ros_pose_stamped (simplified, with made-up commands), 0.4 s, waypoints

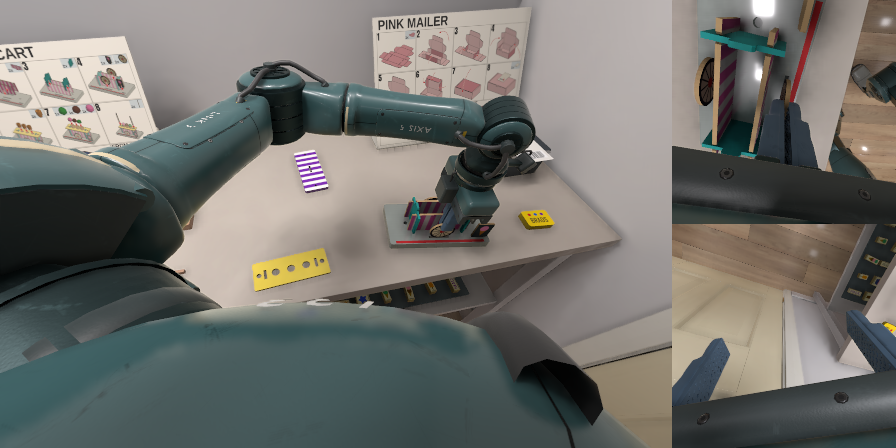R 330 -336 1143, 0 0 -100, 30 95 0, 110. L 472 16 866, 2 2 -100, -85 -53 -3, 2. Base. Head 31 53. Camera 93 38 1276, 52 31 -79, 51 -86 0
right_pose: {position: {x: 0.3299, y: -0.3356, z: 1.1429}, orientation: {x: 0.150, y: 0.989, z: 0.001, w: 0.001}}
right_gripper: {position: 0.1100}
left_pose: {position: {x: 0.4723, y: 0.0155, z: 0.8663}, orientation: {x: -0.876, y: 0.483, z: -0.005, w: 0.015}}
left_gripper: {position: 0.0024}
base: {forward: 0.0000, left: 0.0000, turn_left: 0.000}
head: {pan: 0.535, tilt: 0.920}

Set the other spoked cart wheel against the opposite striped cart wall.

right_pose: {position: {x: 0.3306, y: -0.3355, z: 1.1426}, orientation: {x: 0.150, y: 0.989, z: 0.000, w: 0.001}}
left_pose: {position: {x: 0.4745, y: 0.0177, z: 0.8494}, orientation: {x: -0.875, y: 0.483, z: 0.001, w: 0.000}}
left_gripper: {position: 0.0000}
head: {pan: 0.534, tilt: 0.918}
